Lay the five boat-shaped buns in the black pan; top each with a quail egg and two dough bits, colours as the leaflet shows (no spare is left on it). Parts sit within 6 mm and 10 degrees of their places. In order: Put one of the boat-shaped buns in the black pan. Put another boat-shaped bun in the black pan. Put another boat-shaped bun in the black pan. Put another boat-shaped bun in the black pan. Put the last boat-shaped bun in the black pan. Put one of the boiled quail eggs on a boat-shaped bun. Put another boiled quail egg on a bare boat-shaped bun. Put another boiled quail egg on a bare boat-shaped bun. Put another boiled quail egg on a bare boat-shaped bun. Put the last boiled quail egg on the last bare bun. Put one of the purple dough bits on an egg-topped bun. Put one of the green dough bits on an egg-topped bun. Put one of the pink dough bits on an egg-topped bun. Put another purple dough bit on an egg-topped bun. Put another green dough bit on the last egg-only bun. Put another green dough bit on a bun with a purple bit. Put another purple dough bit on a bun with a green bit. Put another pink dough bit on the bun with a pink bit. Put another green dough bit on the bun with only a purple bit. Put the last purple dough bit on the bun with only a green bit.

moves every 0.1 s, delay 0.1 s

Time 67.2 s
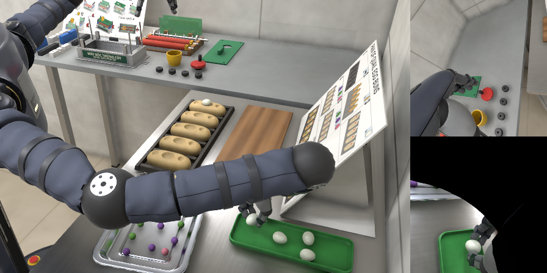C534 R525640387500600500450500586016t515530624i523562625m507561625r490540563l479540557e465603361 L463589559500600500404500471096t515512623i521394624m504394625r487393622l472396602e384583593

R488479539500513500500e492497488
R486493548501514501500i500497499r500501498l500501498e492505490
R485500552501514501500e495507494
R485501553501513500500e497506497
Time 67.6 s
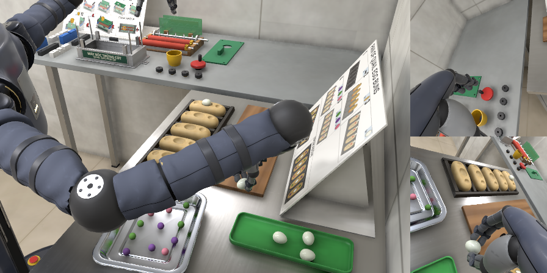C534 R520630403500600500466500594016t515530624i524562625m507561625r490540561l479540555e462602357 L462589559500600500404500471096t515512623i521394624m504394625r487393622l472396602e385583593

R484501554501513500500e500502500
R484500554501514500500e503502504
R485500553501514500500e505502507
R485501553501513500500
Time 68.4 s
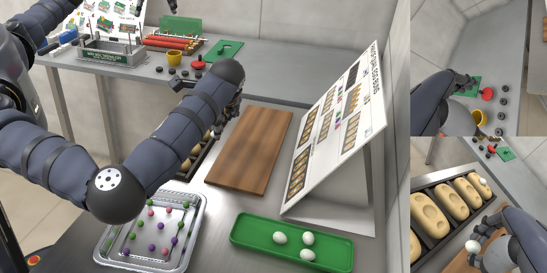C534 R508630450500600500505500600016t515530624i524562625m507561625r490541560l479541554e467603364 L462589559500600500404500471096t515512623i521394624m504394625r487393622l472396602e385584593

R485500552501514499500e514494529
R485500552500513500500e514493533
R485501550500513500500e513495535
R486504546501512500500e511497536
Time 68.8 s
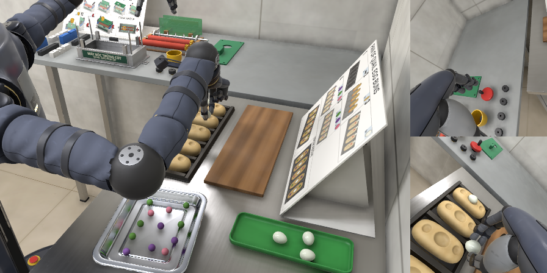C534 R502630474500600500526500597016t515530624i524562625m507561625r490541560l479541554e473601377 L462588559500600500404500471096t515512623i521394624m504394625r487393622l472396602e385583593

R490508534501509500500e507499526
R494510521500507500500
R497507509
hold
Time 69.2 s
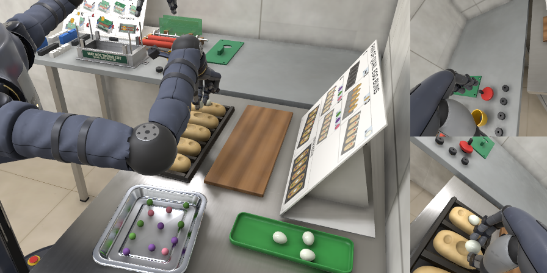C534 R497633489500600500539500592016t515530624i524562625m507561625r490541560l479541554e477601389 L462589559500600500404500471096t515512623i521394624m504394625r487393622l472396602e385584593

R500500500501500499500
hold
hold
hold
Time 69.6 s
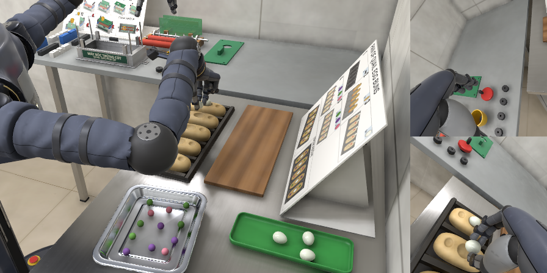C534 R497634490501600501540499592016t515530624i524562625m507561625r490541560l479541554e477601389 L462589559500600500404500471096t515512623i521394624m504394625r487393622l472396602e385583593

hold
R499500499
hold
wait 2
R501502499501500505500
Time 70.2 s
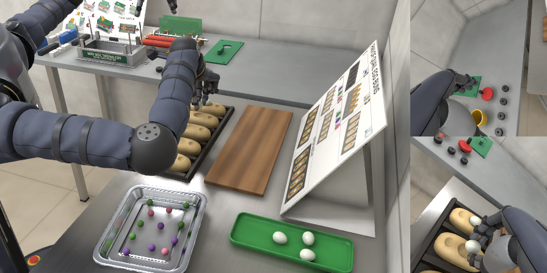C534 R497634490501600501540499592016t515530624i524562625m507561625r490541560l479541554e477601389 L462589559500600500404500471096t515512623i521394624m504394625r487393622l472396602e385583593

R503504498503500509500
R504505498505500512500
R505506498505499514500
R504507498505499514500
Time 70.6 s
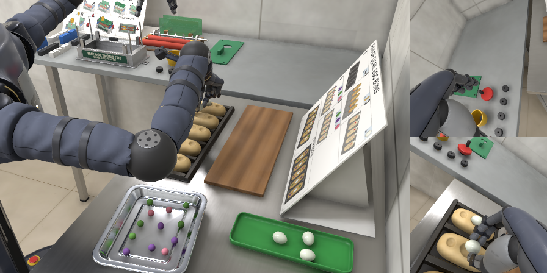C534 R497635489486599506540500592016t515530624i524562625m507561625r490541560l479541554e477604388 L462589559500600500404500471096t515512623i521394624m504394625r487393622l472396602e385583593

R503507499505500513500
R502508499503500509500
R501508500502500505500
R500505500
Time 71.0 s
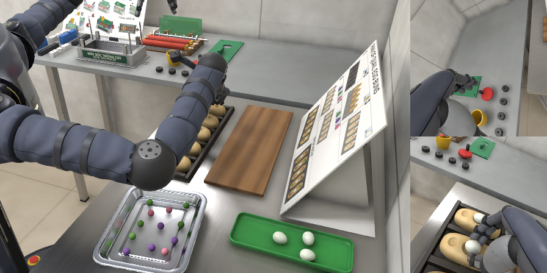C534 R498639489470595512539501592016t515530624i524562625m507561625r490541560l479541554e476609388 L462589559500600500404500471096t515512623i521394624m504394625r487393622l472396602e385583593

hold
Rt502507499m499497499r500501499
hold
Rt501505499i500498499
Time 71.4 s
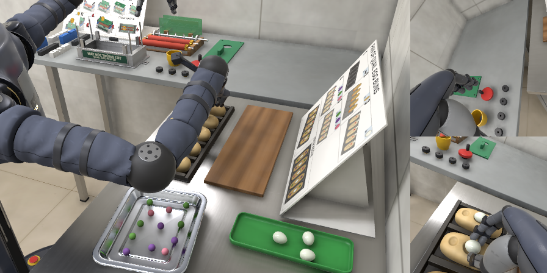C534 R498639489469594512539501592016t515530624i524562625m506561625r490541559l479541554e476610388 L462589559500600500404500471096t515512623i521394624m504394625r487393622l472396602e385583593

Rt500501500i500499500m500499500
Rt499499500i500501500m501501500r500499501
R500500500t499497500i500502500m501503500
Rt499497500i500503500m501504500
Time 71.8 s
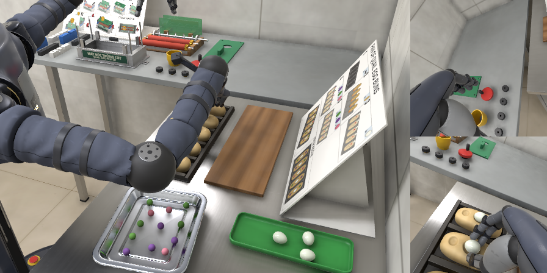C534 R498639489469594512539501592018t515529625i524563626m506561625r490541559l479541554e476610388 L462589559500600500404500471096t515512623i521394624m504394625r487393622l472396602e385583593

Rt500495499i500504500m500505500
Rt500495500i500506500m500510500r500500502l500500502
Rr500499503l500500503
Rt500498500m500505500
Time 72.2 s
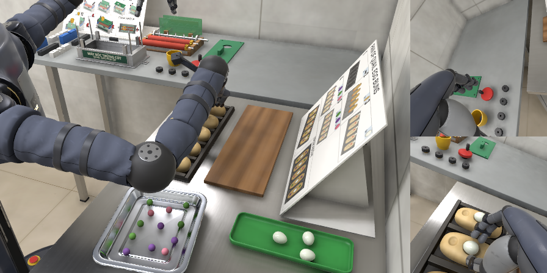C534 R498640489469594512539501592029t515524624i524568625m507569625r490541561l479540555e476610388 L462589559500600500404500471096t515512623i521394624m504394625r487393622l472396602e385583593

Rm500501500r500499503
R500498499l500500502
R500490498r500500502
R502480493499501500500
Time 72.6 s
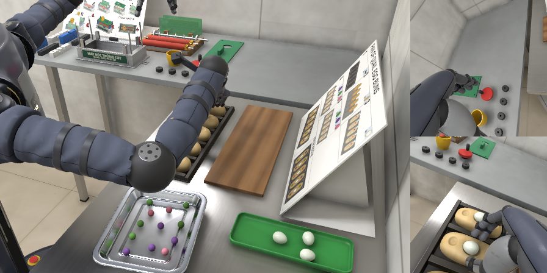C534 R498639489469594512539501592033t515523624i524570625m507571625r490539564l478540557e476610388 L462589559500600500404500471096t515512623i521394624m504394625r487393622l472396602e385583593

R507478479498508497500r500501502l501499502
R512482464497515494500e492483465
R515489455496519492500l500499501
R516495451495521492500
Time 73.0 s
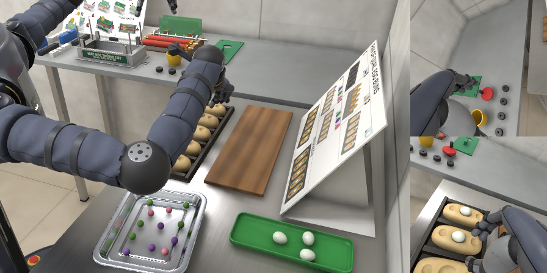C534 R502631478477597513553501585033t515523624i524570625m507571625r490540566l479540559e474605380 L462589559500600500404500471096t515512623i521394624m504394625r487393622l472396602e385583593

R516499451494521493500
R517500452493521493500
R517500452492520493500
R517500451492520494500
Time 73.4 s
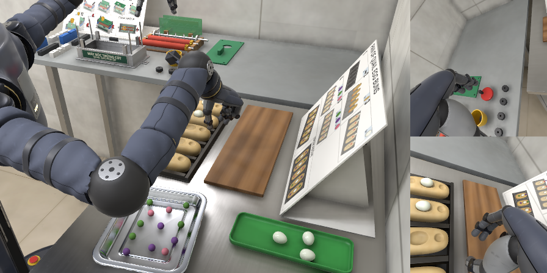C534 R510630456492599509578501563033t515523624i524570625m507571625r490540566l478539559e467601364 L462589559500600500404500471096t515512623i521394624m504394625r487393622l472396602e385583593

R518500451493521496500e486492479
R518500451494521497500e486492481
R518500451496521499500
R519500451498521501500
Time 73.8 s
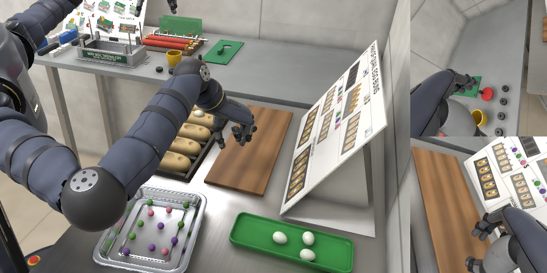C534 R518630434499600501594501535033t515523624i524570625m507571625r490540566l478539559e460598354 L462589559500600500404500471096t515512623i521394624m504394625r487393622l472396602e384583593

R520499451499521503500
R519500451499520504500
R519500450499520505500
R519500450499521505500
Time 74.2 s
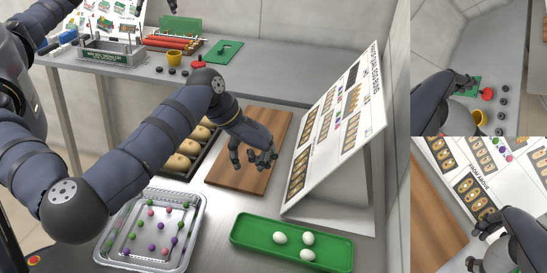C534 R526630412494600501600506504033t515523624i524570625m507571625r490540566l478539559e455598348 L462589559500600500404500471096t515512623i521394624m504394625r487393622l472396602e384583593

R519500450500521505500e496496495
R519501451500521505500e498496497
R518504453500520504500e500499499
R516509458501518504500e501502500
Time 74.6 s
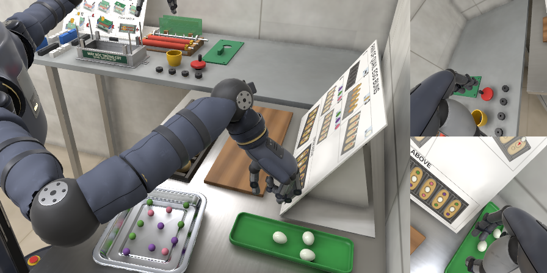C534 R533631390487599504595514473033t515523624i524570625m507571625r490540566l478539559e453597346 L462589559500600500404500471096t515512623i521394624m504394625r487393622l472396602e384583593

R511514472501514503500e502502500
R506516485500510502500
R502510495499506500500
hold
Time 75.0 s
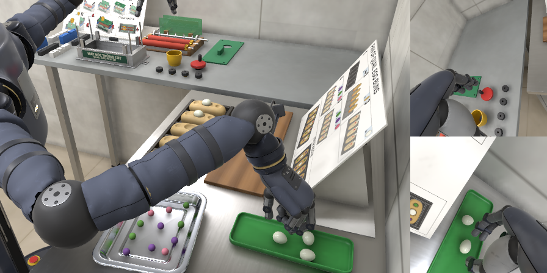C534 R537636379484598508587518455033t515523624i524570625m507571625r490540566l478539559e453598347 L462589559500600500404500471096t515512623i521394624m504394625r487393622l472396602e385583593

R500500501500500500500
R500500500
hold
R500502500
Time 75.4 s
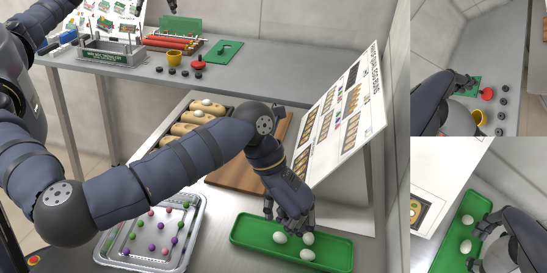C534 R537637379484598508587518454033t515523624i524570625m507571625r490540566l478539559e454598347 L462589559500600500404500471096t515512623i521394624m504394625r487393622l472396602e385583593

R500511500
R500521500500500499500
R500523500
R500519500
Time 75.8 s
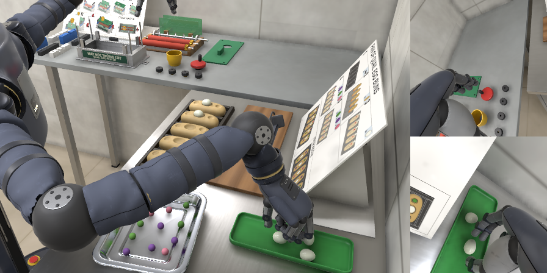C534 R538643379485598508587517454033t515523624i524570625m507571625r490540566l478539559e453600346 L462589559500600500404500471096t515512623i521394624m504394625r487393622l472396602e385583593

R499511500
hold
Ri499501500
R500501500
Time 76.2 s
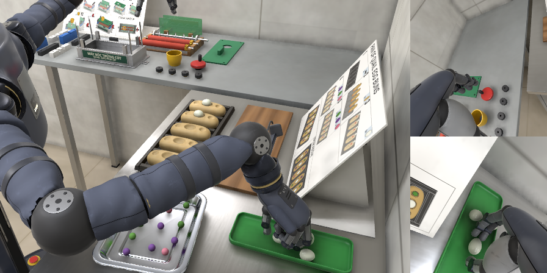C534 R537647379485599508587517454033t515523624i524570625m507571625r490540566l478539559e452601346 L462589559500600500404500471096t515512623i521394624m504394625r487393622l472396602e385583593

hold
hold
hold
Rt500502500i500500501m500499500
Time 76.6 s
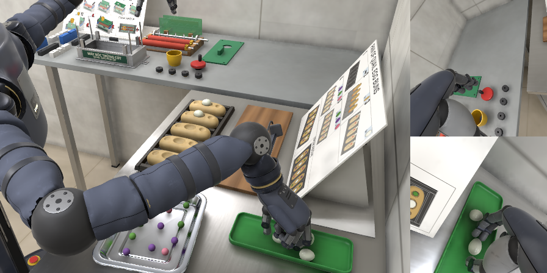C534 R537647379485599508587517454032t515523624i523570625m507571625r490540566l478539559e452601346 L462589559500600500404500471096t515512623i521394624m504394625r487393622l472396602e385583593

Rt500505500i500496500m500495500
hold
Rt500504500i500494500m500495500
Rt500504500i500495500m500495500
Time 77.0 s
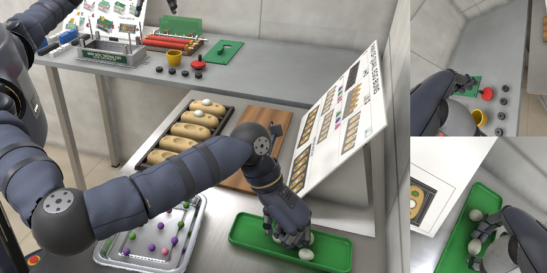C534 R537647379485599508587517454025t515527624i523567625m507567625r490540566l478539559e452601346 L462589559500600500404500471096t515512623i521394624m504394625r487393622l472396602e385583593

Rt500499500i501500500m500495500
Rt500501500i500499500m499500500
Rt501506498i500497499m499499499r500500499l501500499
Rm500500499r500500497l501500497
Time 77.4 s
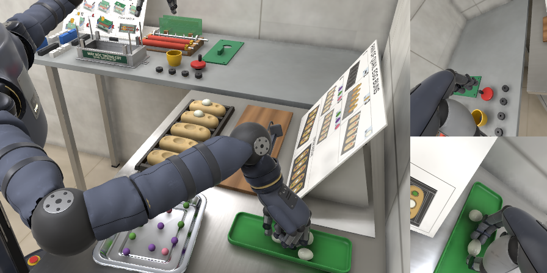C534 R537647379485599508587517454023t515526625i524565625m506564626r490540566l478539559e452601346 L462589559500600500404500471096t515512623i521394624m504394625r487393622l472396602e385583593

R500489500t501506499m500498499
R500473501499499500500r500500497
R498464505499490499500m500497499r500500497l500501498
R494465511499477498500
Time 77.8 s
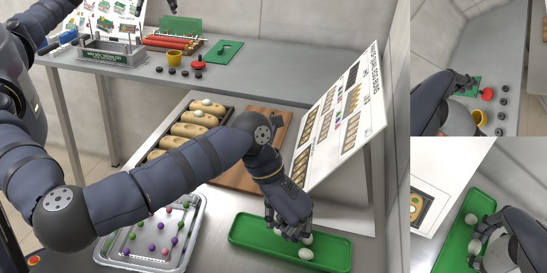C534 R537639379485599507588517456021t515528624i524564625m506565625r491540563l479539557e453600346 L462589559500600500404500471096t515512623i521394624m504394625r487393622l472396602e385583593

R489475519499470497500r499501498
R485487528499468496500t500505499i499497499l500500499e491497491
R483495533500468496500i499496499r500501499e493498493
R483498534501468496500t500506498r500501499l500500499e493501494
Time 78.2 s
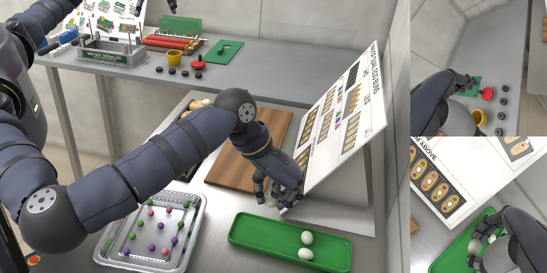C534 R532630389489599499599511499021t515528624i524564625m506564625r490541561l479540555e450598344 L462588559500600500404500471096t515512623i521394624m504394625r487393622l472396602e385583593

R482500535501468496500r500501499e496501495
R482500534502468497500
R482500534502468497500t501506499r500500499
R482501534503469497500
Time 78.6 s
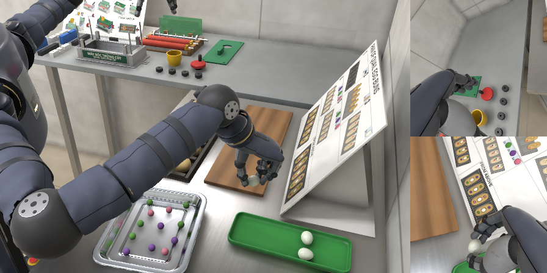C534 R525630404495600496588506547021t515528624i524564625m506564625r490542560l478540554e448598342 L462589559500600500404500471096t515512623i521394624m504394625r487393622l472396602e385583593

R482500534503469498500
R482500533503468498500
R483500533503468499500
R483500534501468500500
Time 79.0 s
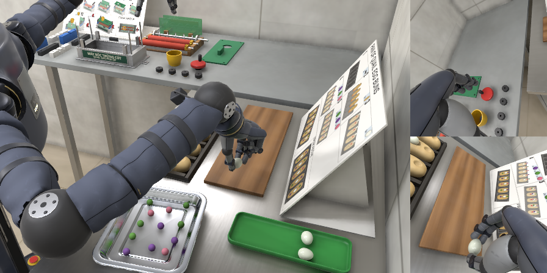C534 R518630419501600499556501583021t515528624i524564625m506564625r490541559l478540554e450600344 L462589559500600500404500471096t515512623i521394624m504394625r487393622l472396602e385583593

R483500534500468500500e519501519
R483500534500469500500
R482500534501469500500
R482500534501468501500
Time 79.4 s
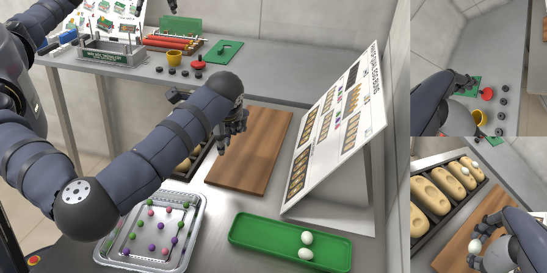C534 R510630434501600500512500599021t515528624i524564625m506564625r490541559l478540554e458601352 L462589559500600500404500471096t515512623i521394624m504394625r487393622l472396602e385583593

R483500533500468501500
R483501534500468500500
R483500534500469500500e520499537
R483499534500469500500
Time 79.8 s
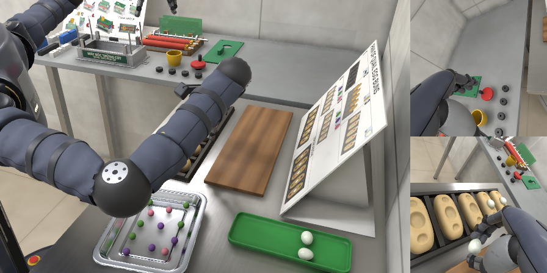C534 R503630450500600501463500593021t515528624i524564625m506564625r490541559l478540554e468603366 L462589559500600500404500471096t515512623i521394624m504394625r487393622l472396602e385583593

R483500534500468500500
R482500534500468500500
R483502532500470500500
R484504531500472500500
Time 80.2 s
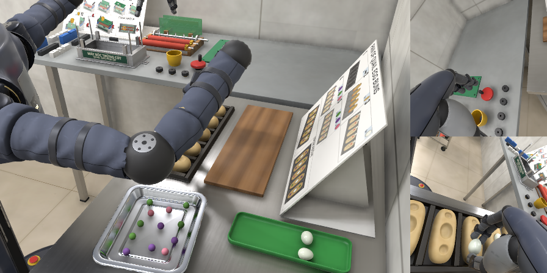C534 R495630465500600501424500565021t515528624i524564625m506564625r490541559l478540554e476603385 L462589559500600500404500471096t515512623i521394624m504394625r487393622l472396602e385584593

R488506524500476500500
R493509515500482500500e502498525
R496508506500490500500e501500513
R498503501500496500500e500500504
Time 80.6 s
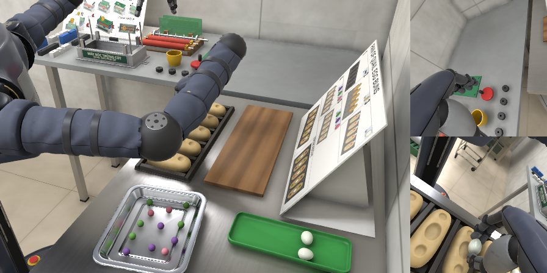C534 R491634474500600501407500537021t515528624i524564625m506564625r490541559l478540554e479603401 L462589559500600500404500471096t515512623i521394624m504394625r487393622l472396602e385583593

hold
hold
R502505500502499505500
R503511499503498510500
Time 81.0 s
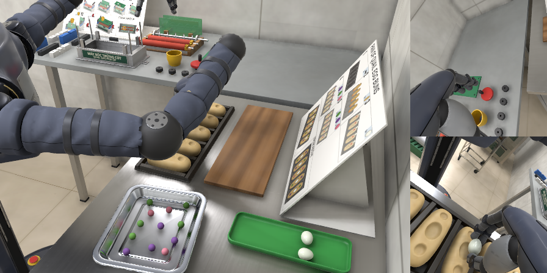C534 R491634474499600501406499535021t515528624i524564625m506564625r490541559l478540554e479603402 L462589559500600500404500471096t515512623i521394624m504394625r487393622l472396602e384583593

R503514499503499509500
R502512499502499506500
R500507499
hold
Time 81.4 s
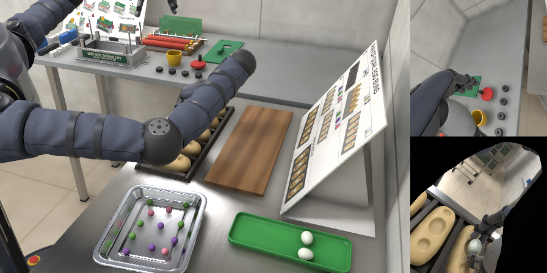C534 R491639474487599505407486533021t515528624i524564625m506564625r490541559l478540554e478607404 L463589559500600500404500471096t515512623i521394624m504394625r487393622l472396602e384583593

R499500500500500500500
hold
Rt501504499i500497499
Rt500501500i500499500m500499500
R500500500t500499500i500501500m500501500
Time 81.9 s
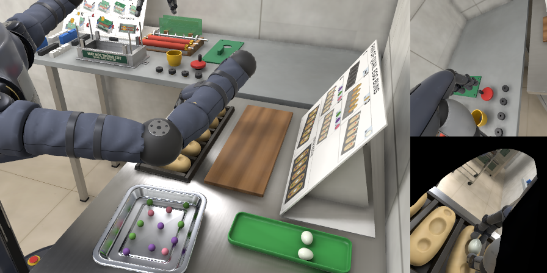C534 R491639474487599505407486533021t515528624i524564625m506564625r490541559l478540554e478608404 L462589559500600500404500471096t515512623i521394624m504394625r487393622l472396602e384583593

Rt500498500i500502500m500502500
Rt500497500i500504500m500504500
Rt500496500i500504500m500504500
Rt500496500
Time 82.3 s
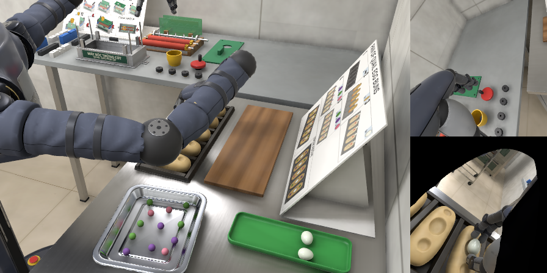C534 R491639474487599505407486533026t515526624i524567625m506567625r490541559l478540554e478608404 L462589559500600500404500471096t515512623i521394624m504394625r487393622l472396602e384583593

Rt500496500
R500499499t500497500
R502491496
R504482491500503500500t500499500i500501500m500501500r500500501l500500501
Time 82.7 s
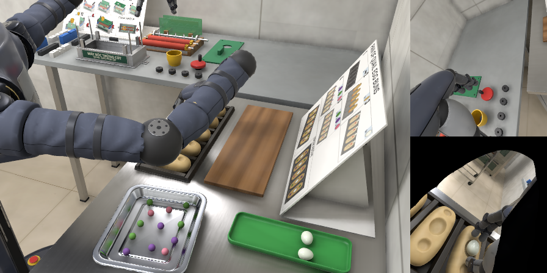C534 R491639473487599505407486533032t515522624i524569625m506569625r490541559l478540554e478608404 L462589559500600500404500471096t515512623i521394624m504394625r487393622l472396602e384583593

R508481482500513499500t500501500r500499503l500500502
R511485472499523498500r500498503
R514490465498528498500r500498503e492496448
R515494463498530498500r500499503l500500502e488495446
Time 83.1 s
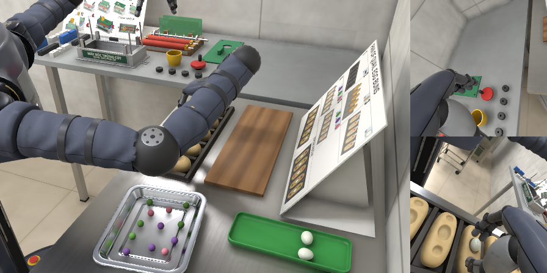C534 R495632464490599506417489554033t515522624i524570625m506570625r490540562l478540556e478606394 L462589559500600500404500471096t515512623i521394624m504394625r487393622l472396602e384583593

R516496463498531498500
R515497464498531498500
R515499464498531498500r500501501l500500501
R516499463498531499500r500501501l501499502
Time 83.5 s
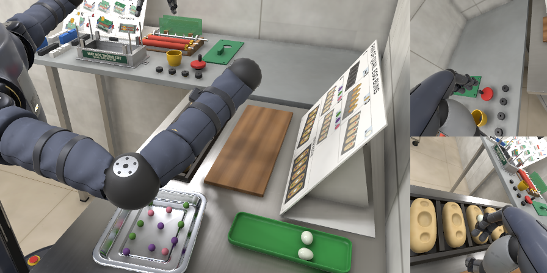C534 R502630448497600506451493587033t515523624i524570625m506570625r490539565l478540558e471604371 L462589559500600500404500471096t515512623i521394624m504394625r487393622l472396602e385583593

R516500463497531499500r500501501
R516500464497531499500
R516500464497530500500e477492470
R516500464497530500500
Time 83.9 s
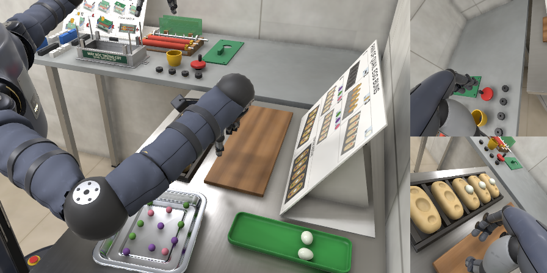C534 R509630431500600503496497600033t515523624i524570625m506570625r490540566l479539559e460603355 L462589559500600500404500471096t515512623i521394624m504394625r487393622l472396602e385583593

R516500463498531500500
R517500463499531500500
R518500464500531502500
R519500465501531503500
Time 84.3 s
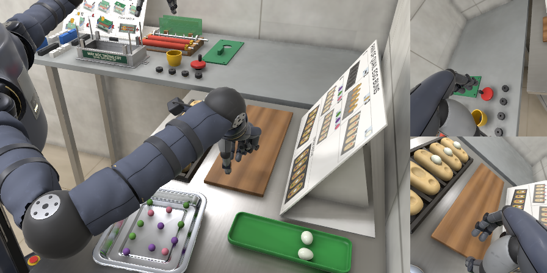C534 R516630415499600500542500591033t515523624i524570625m506570625r490540566l479539559e450600344 L462589559500600500404500471096t515512623i521394624m504394625r487393622l472396602e385583593

R520500465501530504500
R521500465502530505500
R523500466503531505500
R525500468504531505500
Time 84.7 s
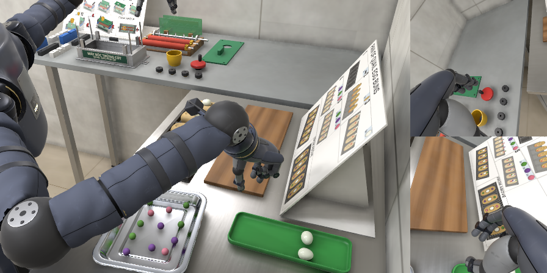C534 R525630399494600505579502562033t515523624i524570625m506570625r490540566l479539559e445599340 L462589559500600500404500471096t515512623i521394624m504394625r487393622l472396602e385583593

R528500470505531504500
R530500472505531503500e505497503
R531500475505531502500e508497506
R532501478505531502500e512498509
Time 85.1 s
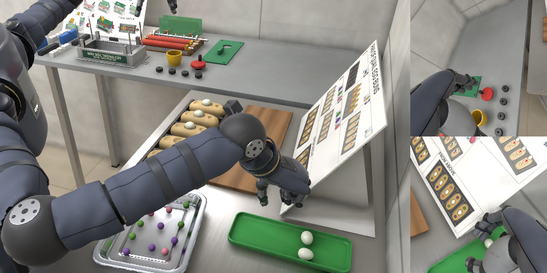C534 R537630386493598517598504519033t515523624i524570625m506570625r490540566l479539559e446599340 L462589559500600500404500471096t515512623i521394624m504394625r487393622l472396602e385583593

R531506481505530501500
R528510483505528500500
R518513489504522500500
R508515495503515500500
